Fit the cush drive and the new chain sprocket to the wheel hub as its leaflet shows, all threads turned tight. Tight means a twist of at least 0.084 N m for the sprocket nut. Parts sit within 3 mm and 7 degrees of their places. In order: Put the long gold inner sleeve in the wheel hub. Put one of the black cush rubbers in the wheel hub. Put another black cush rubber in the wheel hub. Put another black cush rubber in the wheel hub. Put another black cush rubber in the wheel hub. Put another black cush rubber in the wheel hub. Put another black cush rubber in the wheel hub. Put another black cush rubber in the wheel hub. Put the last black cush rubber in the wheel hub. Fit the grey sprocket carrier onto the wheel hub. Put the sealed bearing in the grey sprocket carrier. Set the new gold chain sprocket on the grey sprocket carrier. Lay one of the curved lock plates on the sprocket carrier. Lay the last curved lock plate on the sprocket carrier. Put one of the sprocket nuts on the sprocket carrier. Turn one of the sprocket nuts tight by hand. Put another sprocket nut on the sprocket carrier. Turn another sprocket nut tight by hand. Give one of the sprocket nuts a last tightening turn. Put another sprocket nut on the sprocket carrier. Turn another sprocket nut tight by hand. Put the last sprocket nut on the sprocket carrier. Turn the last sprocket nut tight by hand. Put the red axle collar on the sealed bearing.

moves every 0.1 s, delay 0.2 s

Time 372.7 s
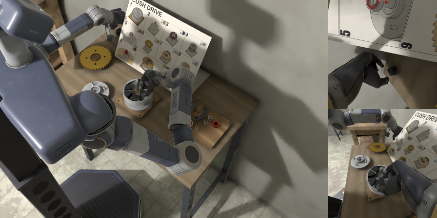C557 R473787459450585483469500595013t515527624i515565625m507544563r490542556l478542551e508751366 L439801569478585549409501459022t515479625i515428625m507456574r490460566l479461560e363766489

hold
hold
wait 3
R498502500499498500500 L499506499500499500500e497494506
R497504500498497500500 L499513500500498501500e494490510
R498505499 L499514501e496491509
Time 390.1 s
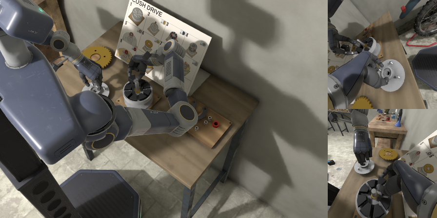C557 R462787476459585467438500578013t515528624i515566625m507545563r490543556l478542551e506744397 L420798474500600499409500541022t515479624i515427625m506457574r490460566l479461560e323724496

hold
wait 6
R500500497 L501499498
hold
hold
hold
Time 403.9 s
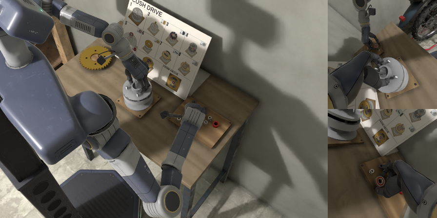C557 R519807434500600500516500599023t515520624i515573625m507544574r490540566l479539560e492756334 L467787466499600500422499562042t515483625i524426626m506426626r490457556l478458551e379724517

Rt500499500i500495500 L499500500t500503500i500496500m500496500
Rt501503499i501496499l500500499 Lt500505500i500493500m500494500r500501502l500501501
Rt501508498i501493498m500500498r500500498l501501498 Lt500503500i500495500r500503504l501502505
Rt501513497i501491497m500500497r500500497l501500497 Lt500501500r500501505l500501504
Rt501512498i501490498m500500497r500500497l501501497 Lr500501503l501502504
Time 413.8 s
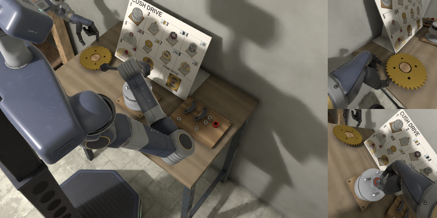C557 R467781466500600500516500599003t516534623i516559624m506544571r490541563l479540557e504756378 L407803546518585450406500465032t515486624i515421625m506456574r490460566l478461560e337740500

R499502500m500500497l500500498
R499504499500500501500i501493498m500500497r500501497l500500498
R499505499t501509498i501494498m500500497l500500498
R500506499
R500507499m500501497r500501498l500501498
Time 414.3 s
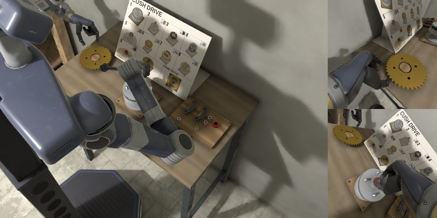C557 R467782466499600500516500599003t515534623i516559624m506544567r490541559l479540554e503756378 L407803546518585451406500465032t515486624i515421625m506456574r490460566l478461560e337740500

hold
R501503499t501508498i500496499
Rt501507498r499501499
Rl500501500
Rt501506498i500497499
Rt501505499
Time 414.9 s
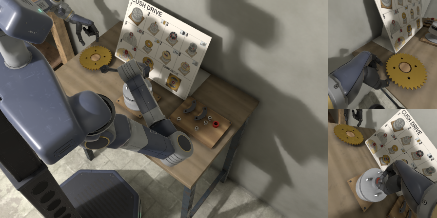C557 R466784467499600500516500599003t515534623i516558624m507545563r490543556l478542551e503757377 L407803546519585450406500465032t515486624i515421625m506456574r490460566l478461560e337740500

Ri500498500
R501495499t500503500i500499500
R501483500500501500500t500501500i500499500
R496478505501505502500t500499500i500501500
R486483511501510505500t500498499i500503500
R479495515502514507500t500490500i500511500m500500502r500499502l500499501e490502527
R477507517502516508500t500482501i499518501m500499507r500498506l501498505e485507522
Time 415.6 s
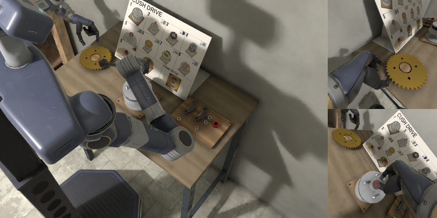C557 R465777468497600500521500598004t515533624i516559624m507545563r490543556l478542551e503756381 L407803546518585450406500465032t515486624i515421625m506456574r490460566l478461560e337740500

R478513518503516508500m500500506r500499505l500499503e481511518
R478514517504516507500i500510501m500500506l501498505e480512516
R478515517504516507500i500504500m500500505r500500502l500500503e479512515
R477515517505516507500m500499505r500500502e478511514
R477514517506516507500t500499500r500500502l500500502e478509514
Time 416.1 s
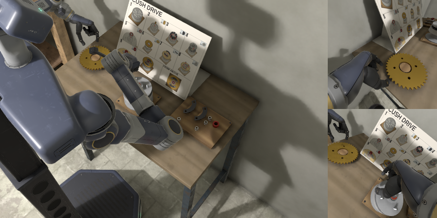C557 R452782479484598508549501587031t515515625i515578625m507544570r490541561l478540556e495760393 L407803546518585450406500465032t515486624i515421625m506456574r490460566l478461560e337740500

R477514517506516507500r500500502e478508514
R477515517506516506500r500500502e478507515
R477515517506516506500l501500501e477505516
R476515516507516506500e477504516
R476514516507516505500r500499501l501499501
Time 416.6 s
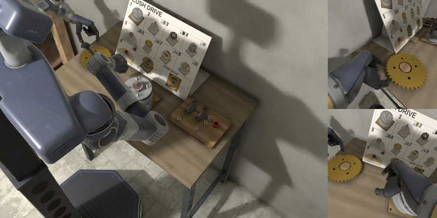C557 R439791490476594524572501569032t515514625i515579625m507543574r490541565l478540559e483764401 L407803546518585450406500465032t515486624i515421625m506456574r490460566l478461560e337740500

R476514516507516505500
R476514517508516504500
R479514515508514503500
R483513512506512503500
R489511507504508502500
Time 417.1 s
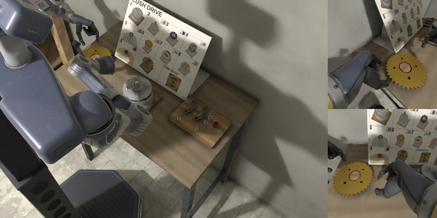C557 R426799501478588543590500544032t515514625i515579625m507543574r490540566l479539560e469765410 L407803546518585450406500465032t515486624i515421625m506456574r490460566l478461560e337740500

R495508502
R499505499
hold
hold
hold
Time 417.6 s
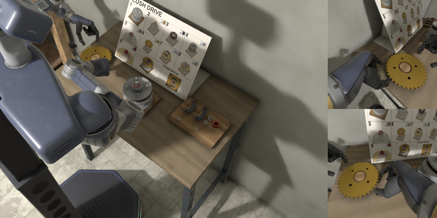C557 R422804504481585549593500536032t515514625i515579625m507543574r490540566l479539560e462765414 L407803546518585450406500465032t515486624i515421625m506456574r490460566l478461560e337740500

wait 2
R500507499 L500508497
R500515501501501500500 L500515496
R499515503 L501515494e504506499
R498509505 L502511492500499500500e501504498
R497503506 L502506491e499503497
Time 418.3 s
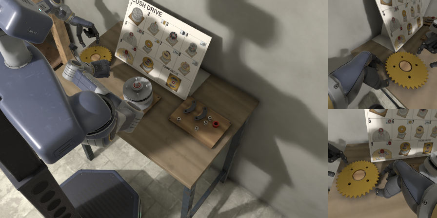C557 R422807505481585549594500535032t515514625i515579625m507543574r490540566l479539560e461765414 L407807546519585450406500465032t515486624i515421625m506456574r490460566l478461560e338742500

R497501505 L503501491
R498500505 L503499491
R497498506 L503499492
L503499493
Rt504501500
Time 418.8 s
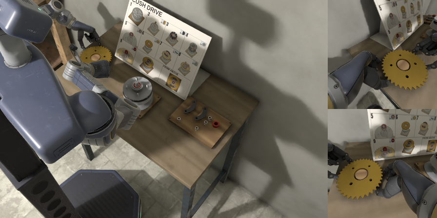C557 R421810508481585549594500535033t513514625i515580625m507543574r490540566l479539560e459764416 L408810542519585451407500464033t513486624i515421625m506456574r490460566l478461560e336743498

Rt505501500 Lt504499500
Rt506501500
Ri502498501 Lt505499500
Rt507502500 Lt506499501i502502501
R499495502 L502497494
R499488502t508502500i503497500 L502489494t507499500i503502500
R499479502e504494506 L502481495t507498500i503503500
R499473501t509502500e505493508 L502475494t507498500
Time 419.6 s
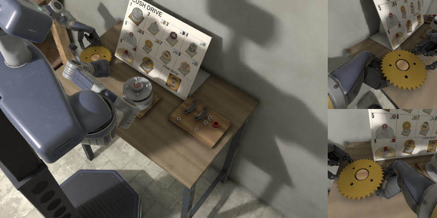C557 R421810508482585549594500535033t512514624i514580626m507543574r490540566l479539560e458763417 L408810542519585451407500463034t513486625i514419626m506456574r490460566l478461560e336743497

R498472501 L503473494t507498500
R498471502t508503500 L503473494
R499471502t508503500 L503473494t507498500i502503500e494487502
R499471502i502497500 L503474494e495486503
R499471502 L502474494t508498501e495488502
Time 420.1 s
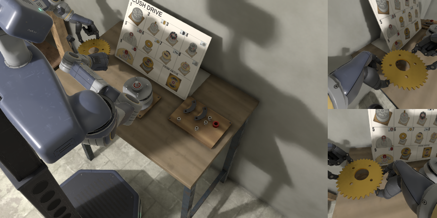C557 R421798508482585549594500535033t514513624i515580626m507543574r490540566l479539560e461761419 L408797542519585451407500463034t514486624i515420626m506456574r490460566l478461560e332738497

R499471502t509504501 L502473494i502504500e495489502
R500471500 L504472493t508497500e496489502
R504467495 L509469487e495487501
R510467489t509504500 L515468480e494487500
R518475480i501497499 L522476472e495492499
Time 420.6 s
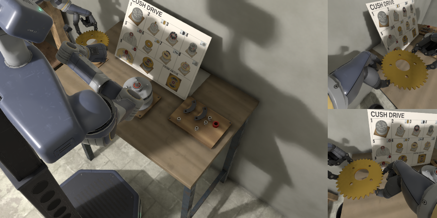C557 R422784508481585549594500535033t515514625i516580626m507543574r490540566l479539560e462758422 L409784542519585451407500463033t514486625i515420625m506456574r490460566l478461560e328731498

R524486473i501496499 L528487465e497496499
R527493470 L531494462
R527496470 L531496462t508497500
R527497470t508504499e518513472 L531497462e504500503
R527497470e517511470 L530497462e506497506
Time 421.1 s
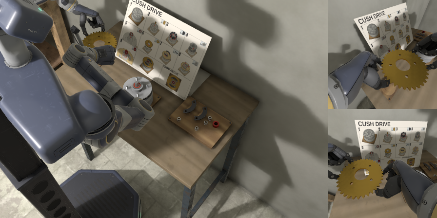C557 R433776494481585549594501535032t515514625i515579625m507543574r490540566l479539560e471762414 L421776528519585451407500464033t514486624i515420625m506456574r490460566l478461560e326727497

R527497470i501497500e513512467 L530496462t509496500e508497508
R527497470t508504500i501497501e510513465 L531496462e510497510
R527497469e507513463 L531497462500501499500e513495512
R527497469501501500500t508504500i501496501e503512460 L530497462e515494514
R526497469e499511458 L530497462i502504500e518492515
